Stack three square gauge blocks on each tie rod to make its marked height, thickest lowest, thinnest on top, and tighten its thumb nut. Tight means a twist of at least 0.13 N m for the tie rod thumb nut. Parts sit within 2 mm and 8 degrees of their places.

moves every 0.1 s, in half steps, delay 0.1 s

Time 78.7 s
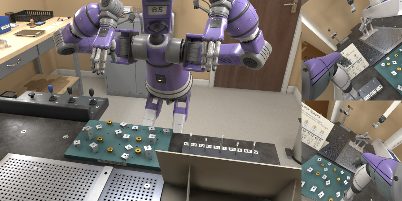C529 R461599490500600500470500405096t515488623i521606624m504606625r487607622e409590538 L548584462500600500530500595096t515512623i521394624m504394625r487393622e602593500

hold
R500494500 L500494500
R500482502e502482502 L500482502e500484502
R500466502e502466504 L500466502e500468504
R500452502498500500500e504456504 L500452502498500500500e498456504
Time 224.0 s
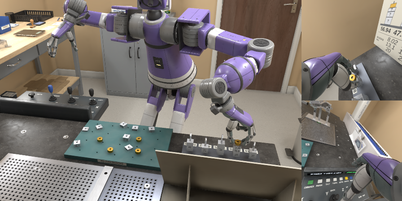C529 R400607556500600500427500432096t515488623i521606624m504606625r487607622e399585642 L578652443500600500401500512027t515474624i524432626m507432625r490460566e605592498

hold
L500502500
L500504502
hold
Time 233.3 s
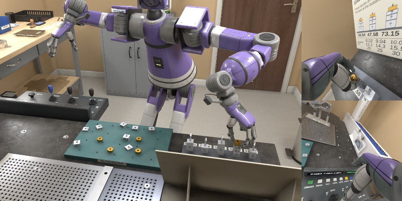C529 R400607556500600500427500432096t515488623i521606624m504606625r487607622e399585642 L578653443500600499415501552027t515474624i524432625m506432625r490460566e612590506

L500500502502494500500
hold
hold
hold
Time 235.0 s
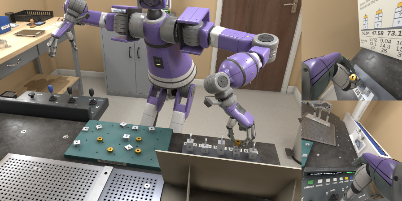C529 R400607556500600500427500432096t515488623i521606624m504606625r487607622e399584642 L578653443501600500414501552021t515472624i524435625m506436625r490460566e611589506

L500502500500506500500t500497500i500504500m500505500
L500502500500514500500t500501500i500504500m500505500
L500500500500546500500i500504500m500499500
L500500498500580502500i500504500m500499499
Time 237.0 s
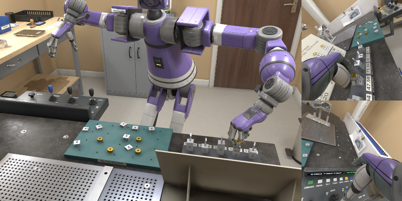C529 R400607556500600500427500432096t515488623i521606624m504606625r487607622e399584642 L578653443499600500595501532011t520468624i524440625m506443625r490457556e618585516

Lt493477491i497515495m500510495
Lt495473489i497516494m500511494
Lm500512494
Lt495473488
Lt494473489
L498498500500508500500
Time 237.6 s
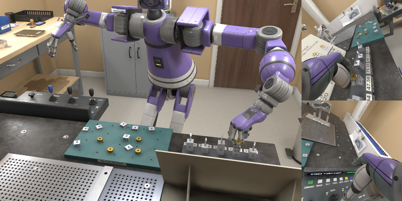C529 R400607556500600500427500432096t515488623i521606624m504606625r487607622e399584642 L578653443499600500594501533011t518468624i525440625m506443625r490457556e618585516

L498498500500530500500
L498498500500550500500
L498498500500558500500
L498498500500552500500
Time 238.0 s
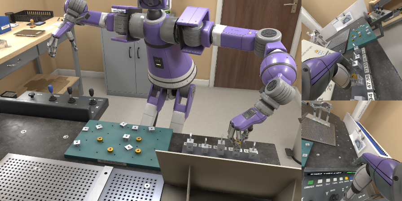C529 R400607556500600500427500432096t515488623i521606624m504606625r487607622e399584642 L578653443499600500600501508011t517468624i525441625m506443625r490457556e614588510

L498498500500530500500
hold
hold
hold
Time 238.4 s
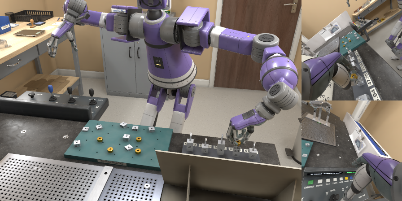C529 R400607556500600500427500432096t515488623i521606624m504606625r487607622e399584642 L578653443499600500599501490011t517468624i525440625m506444625r490457556e612589507

hold
L498496502t495482493i497510496m500507496
Lt499496499i499502499m500502499
L498496502500502500500t500501500i500499500m500499500
Lt500501500i501499500m500498500
Lt499501500i500498500m500498500
Lt499501500i500497500m500497500
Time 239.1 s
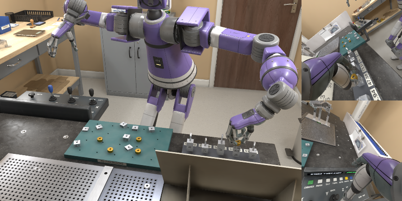C529 R400607556500600500427500432096t515488623i521606624m504606625r487607622e399584642 L578653443499600500599501489016t518471624i526439625m506442625r490457556e612589507

Lt499505500i500493500m500490500r500501502
Lt498507500i499494500m500488500r500502506
Lt498505500m501492500r500502508
Lt498500500r500502506
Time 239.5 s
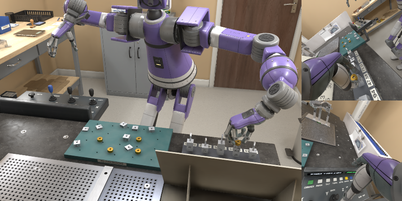C529 R400607556500600500427500432096t515488623i521606624m504606625r487607622e399584642 L578653443499600500599501489030t517477624i525432625m506432625r490459559e612589507

Li499499500r500501505
hold
L500498500t500501500i500498500m500499500
L500488500t500501500
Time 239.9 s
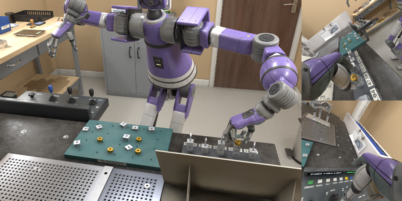C529 R400607556500600500427500432096t515488623i521606624m504606625r487607622e399584642 L578653443499600500599501489030t515476624i524431625m507430625r490460566e612589507

L498476500i500499500
L488462501
L474452502
L452452506500498500500
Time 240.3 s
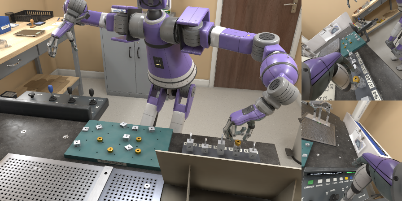C529 R400607556500600500427500432096t515488623i521606624m504606625r487607622e399584642 L576646443499600500599501489032t515477624i524430625m506430625r490460566e613588508

L432456508500496500500
L412468511500494500500
L400482511500494500500
L398494512500494500500
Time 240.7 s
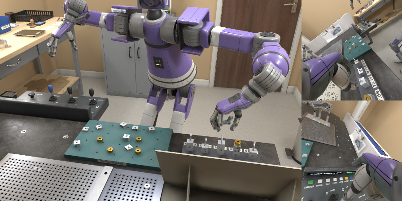C529 R400607556500600500427500432096t515488623i521606624m504606625r487607622e399584642 L559638445500600500600500492032t515477624i524430625m506430625r490460566e612588506

L396500512500494500500
L398506512500494502500e475504469
L398510512500494502500
L396514512500494500500
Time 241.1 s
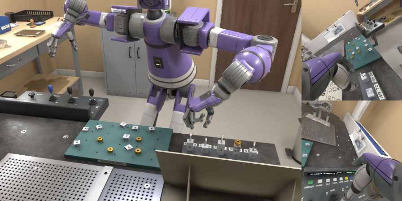C529 R400607556500600500427500432096t515488623i521606624m504606625r487607622e399584642 L537638448500600500600500497032t515477624i524430625m506430625r490460566e606589499

L398520512500494500500
L398518512498494502500
L397520514498494502500
L399520514500494500500e442510459
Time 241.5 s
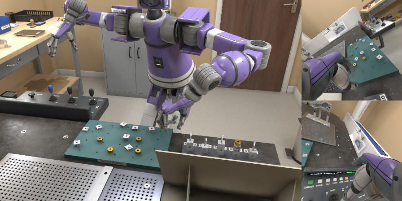C529 R400607556500600500427500432096t515488623i521606624m504606625r487607622e399584642 L514642451500600500600500502032t515477624i524430625m506430625r490460566e596593491

L398518512500494500500e436510461
L398518512e433510463
L400520511498494500500
L398520512498494500500
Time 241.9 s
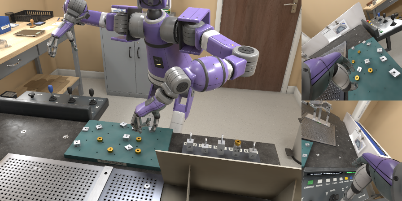C529 R400607556500600500427500432096t515488623i521606624m504606625r487607622e399584642 L491647454501600500600499505032t515477624i524430625m506430625r490460566e580595482

L400518511500494500500
L396520512500494502500
L398518512498494502500e415508484
L399520514498494500500e410506489
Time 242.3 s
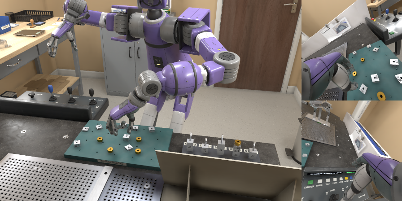C529 R400607556500600500427500432096t515488623i521606624m504606625r487607622e399584642 L468651457500600501599500510032t515477624i524430625m506430625r490460566e561598477

L398518512498494500500e405508494
L400520511498494500500e406510502
L400520511500494500500e404510508
L408518512500494500500
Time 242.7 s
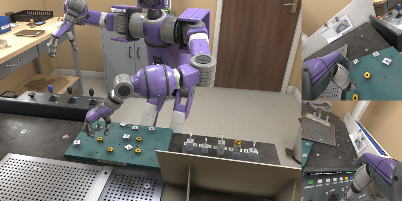C529 R400607556500600500427500432096t515488623i521606624m504606625r487607622e399584642 L446655459501600500599499514032t515477624i524430625m506430625r490460566e539600478

L420518509
L442518504498496502500
L462518504
L480516502
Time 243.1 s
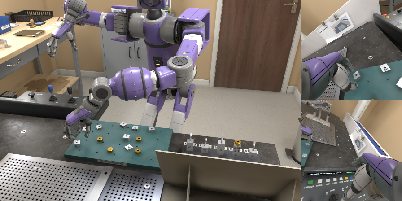C529 R400607556500600500427500432096t515488623i521606624m504606625r487607622e399584642 L430659461500600501598499518032t515477624i524430625m506430625r490460566e525603481

L490514500
hold
hold
hold
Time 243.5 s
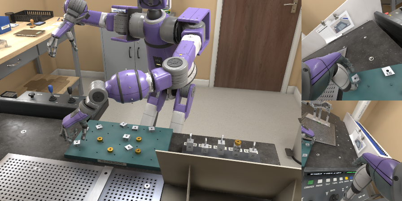C529 R400607556500600500427500432096t515488623i521606624m504606625r487607622e399584642 L428661462500600500598500518032t515477624i524430625m506430625r490460566e524604482

hold
hold
L500506500500498500500
L500512500
L500518500498498500500
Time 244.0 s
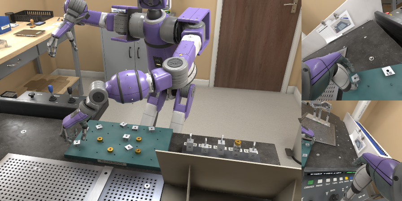C529 R400607556500600500427500432096t515488623i521606624m504606625r487607622e399584642 L428663462500600500598500519032t515477624i524430625m506430625r490460566e524604482

L502518500
L502516502
L500510500
hold
